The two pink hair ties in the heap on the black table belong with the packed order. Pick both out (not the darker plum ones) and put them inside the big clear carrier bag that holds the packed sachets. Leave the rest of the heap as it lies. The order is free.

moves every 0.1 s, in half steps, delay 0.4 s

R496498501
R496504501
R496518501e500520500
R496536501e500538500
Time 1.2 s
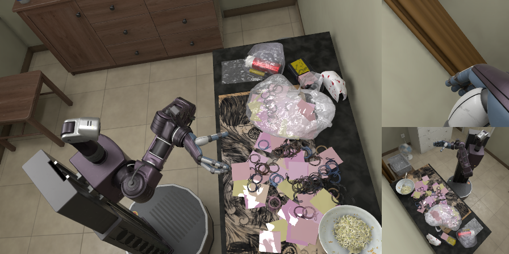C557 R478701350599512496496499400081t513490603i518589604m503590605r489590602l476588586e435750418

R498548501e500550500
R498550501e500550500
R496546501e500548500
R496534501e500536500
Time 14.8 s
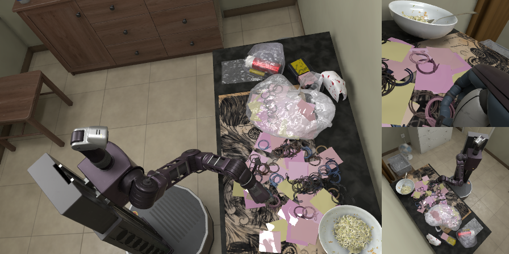C557 R505830360539591516539500408000t514535591i516543592m506536559r492534552l482533547e427825403

R498504501t501503498
R497520503t501499499i501501499m500500501r500500501l500500501e489518489
R497538508t501492500i500508500m500500502r500500502e480532478
R496542506t500489500i499511500r500499503l500500502e478536472
R497536503m500500503e483532473
R498528501r500500502e488526477
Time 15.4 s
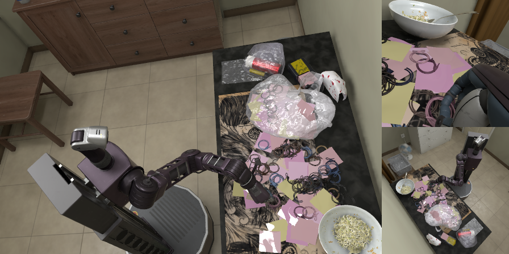C557 R505832360539591516539500408000t514535591i516544592m506536559r492534551l482533547e426827402

R498520501t500498500l500500501e491518482
R498512501l500500501e496510489
Ri500499500r500500501
Rt501501500
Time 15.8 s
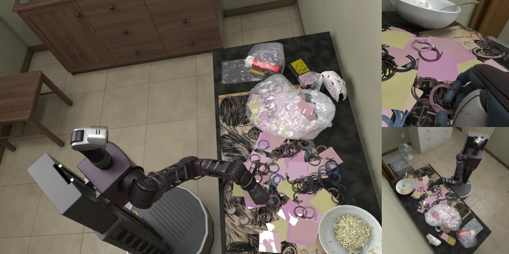C557 R505840361539591516539500408008t514525591i515555592m506536562r492533554l482533549e422833397

Rt500501500
Rt500504499i500496499m500500499r500500499
Rm500500497r500500497l500500498
Rl501500498
Rt500498501i500502501m500500501r500500501l500500501
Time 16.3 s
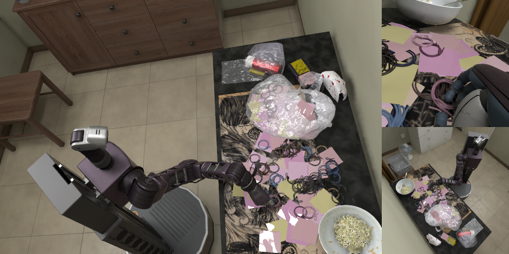C557 R505841361539591516539500408007t515525590i515553591m506536562r492534555l482533550e422835396

hold
R500500500
R500500500
Rt500498500i499501500
hold
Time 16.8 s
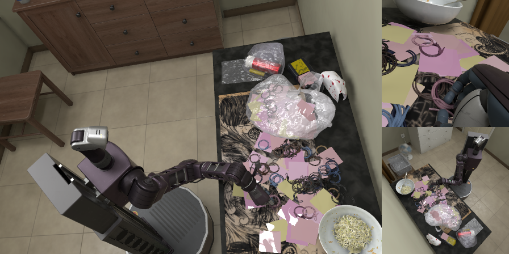C557 R505841361539591516539500408006t515526590i515553592m506536562r492534555l482533550e422835396

R498500501497502499500i499502500
R498500501492504497500t500500501i500500501e491510493
R499500503490504496500t500504500i501496500
hold
Rt500504500i501495499
Ri500495500
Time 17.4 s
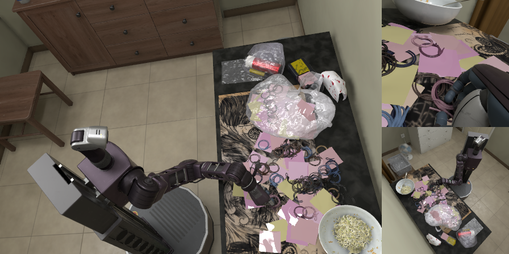C557 R505841361541590513537497407007t515525590i515554592m506536562r492534555l482533550e421835395

Ri500495500
Rt499496500i500496500
Ri500495500
Ri501495499
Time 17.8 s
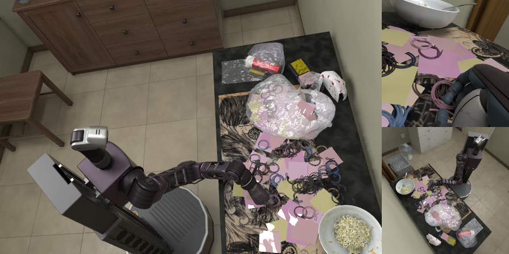C557 R505841361541590511537495407001t515529590i516548591m506536562r492534555l482533550e420836395

Ri501495499
Ri501495498
Rt500502500i501497498
R498500501t500506499i501495497m500500498r500500498l501500498
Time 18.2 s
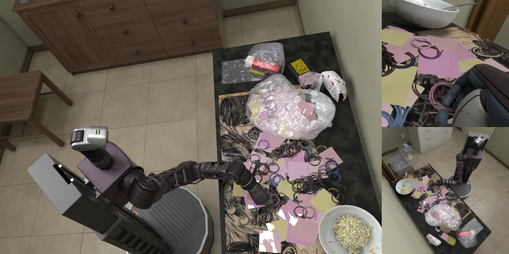C557 R505841361541590511536495407001t515526589i516543592m506536562r492534555l482533550e420836395

Rt500509497i501493495m500500497
Rt501509497r500500497
R498496501t501509497i501493496m500500497l500500498
R498488501t500509497i501493495m500500497r500500498
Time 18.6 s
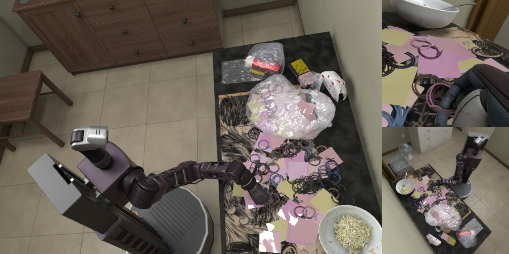C557 R505841361541590511537495407000t515527590i517540590m506536562r492534555l482533550e420836395

R500478500t500508498i501493496r500500498l500500498
R499468498t500505499i501495497m500500497r500500498l501500498
R497458499i501496498r500500498e518472523
R498450501i501496497r500501498l500500498e521460537
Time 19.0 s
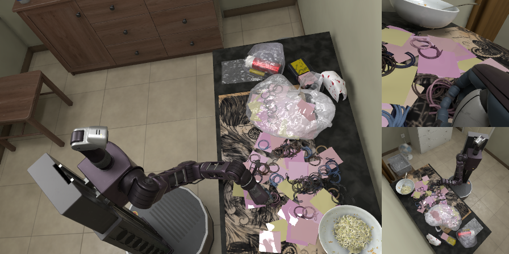C557 R505840361541590511536495407000t515529590i517539590m506537557r492534552l482533547e420836395

R497458503m500501499l500501499e517464532
R498478501r499501499
Rr499501499
hold
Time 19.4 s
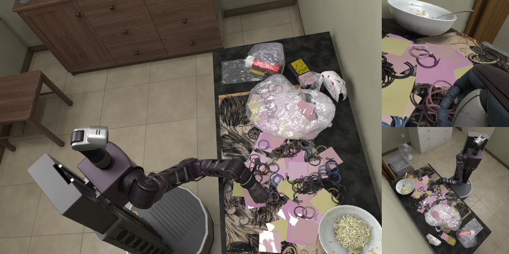C557 R505832361542590511537495407000t515529591i516539591m506537555r492534550l482533545e424831399

R498498501
hold
hold
R498498501
hold
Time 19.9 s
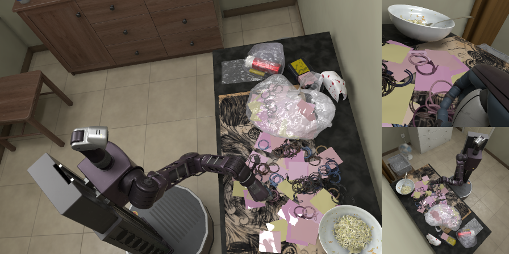C557 R505830361541590511536495407000t515529591i516539591m506537554r491535549l482534545e425829401

hold
R498514501e494512490
R498530501e487524479
R497540497e483532473
R496536495e484530472
R494528490e488524475
R491520484e491520478
R492512480
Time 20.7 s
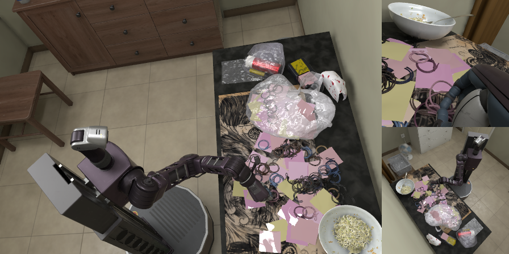C557 R505834361541590511536495407000t515529591i516539591m506537554r491535549l482534545e423832398

R492508480
R495504487
R496502495l499500500
Rt500503498i500500498m500500502r500500501l500500501
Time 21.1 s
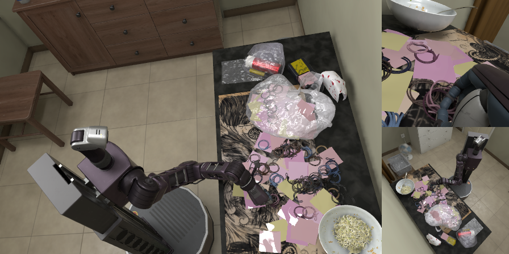C557 R504840358541590511536495407000t515529591i516539591m506537554r491535549l482534545e421837393

Rt500499499i499508500m499499504r500499504l501498502
Rt499496500i498513501m499499507r500499503l501498503
Rt500495501i498513501r500498503l501498503
Rt500496501m500500504r500499503l500500502
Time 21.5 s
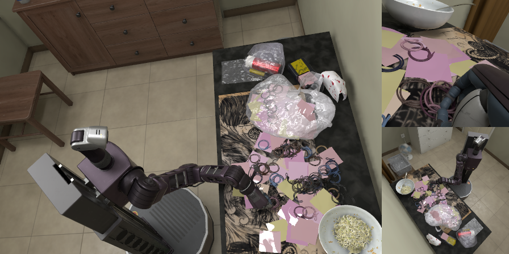C557 R503841356541590511537495407000t515529590i516540591m506538555r491535549l482534545e421837392

Rt500497501r500500502
Ri500501500l500500501
Rt500497501r500500501l500500501
Rr500500501l500500501
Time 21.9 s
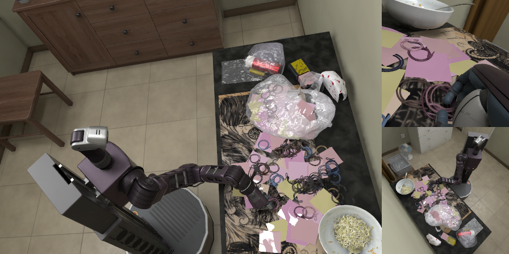C557 R503841356541590511536495407006t515526590i515553592m505536561r492533553l482532548e421837392

Rr500500501
hold
Rt499498500
hold
hold
R498500501t499499501
hold
Rt499500501
R498502501
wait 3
R495486498e508486514
R492468497503498501500e514472531
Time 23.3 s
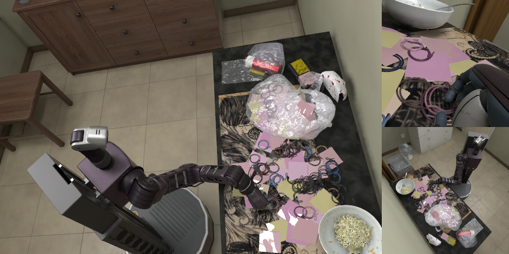C557 R503841356542590511536495407008t515525590i515554592m505537562r492533555l482532550e420837392

R480448493505498502500e522452549
R468440489505498502500t501501500e524438559
R460442486505498502500e519434559
R462452487505498502500e517440547
R475472491e511460528
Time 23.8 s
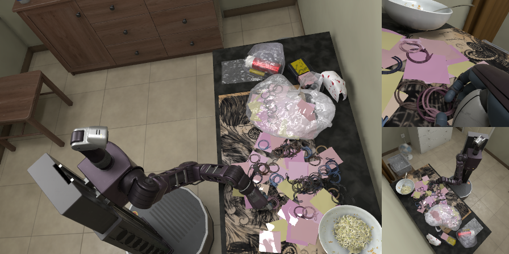C557 R502837356541590513537496407009t514524591i515554592m505537562r492533555l482532550e423832398

R488488496
hold
hold
hold
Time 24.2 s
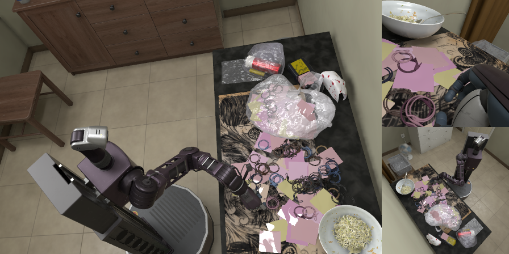C557 R495826353539590517539500408008t515525591i515554592m505537562r492533555l482532550e426821407

R511510496497514499500e501510491
R522522491497526499500e501520482
R528528489497534499500e505526474
R527530487497536499500e507526469
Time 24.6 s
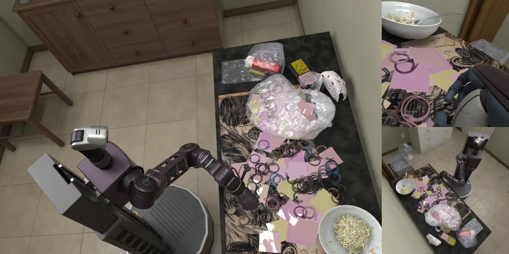C557 R495826353539591516538500408008t515525591i515554592m505537562r492533555l482532550e426821408

R523532488497536499500e508526467
R520534490497532499500e509524468
R514534492500520500500e504522473
R509532496e497522477
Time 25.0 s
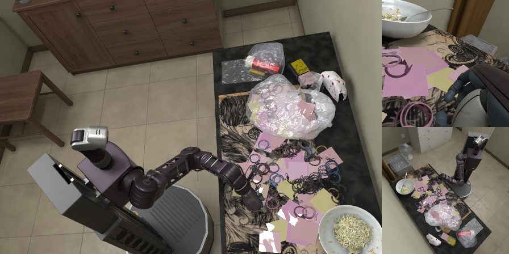C557 R500831351542591507519499402008t515525591i515554592m505537562r492533555l482532550e427825403

R504524499e493518483
R497516499
R492506497
R486502493
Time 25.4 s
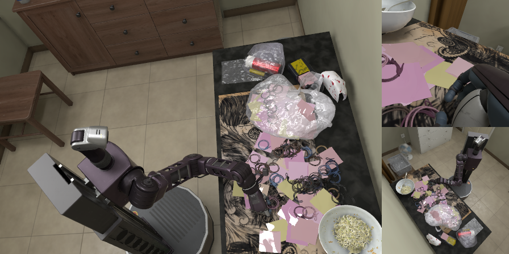C557 R504839349542591499503498400008t515525591i515554592m505537562r492533555l482532550e428830398

R486500491
R485500489
R485502489
R487506488
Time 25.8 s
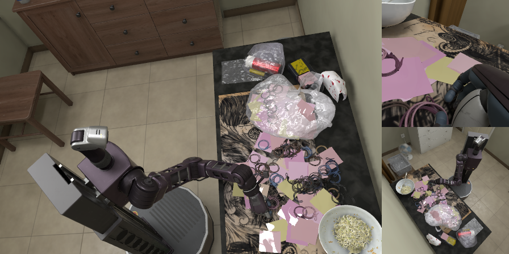C557 R503840348542591500504498400008t515525591i515554592m505537562r492533555l482532550e426831396

R490504485
R493502483t500500499
R496504489
R498504494t499500499
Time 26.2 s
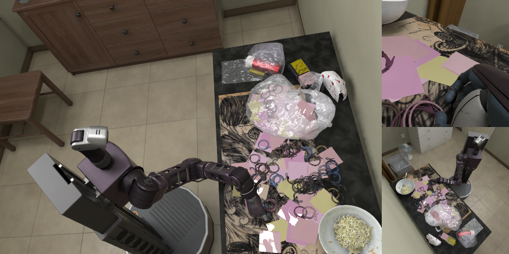C557 R500841345542591500504498400008t515525591i515554592m505537562r492533555l482532550e425833396

hold
hold
hold
Rt499505501i500495501
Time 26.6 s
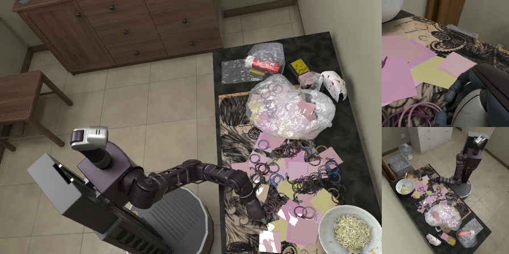C557 R499841343542591500504498400008t515525590i515554591m505537562r492533555l482532550e425834395

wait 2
Ri501495500
Ri501494500
Rt500496500
Rt499496500i500495499
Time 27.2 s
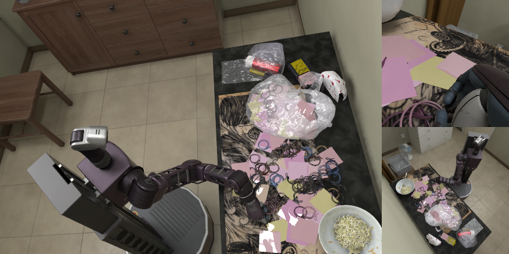C557 R499841343542591500504498400002t515528590i515550592m505537562r492533555l482532550e425834395

Ri500495498
hold
R499502503t499499501i500499500
Rt500503500i501498499m500500499
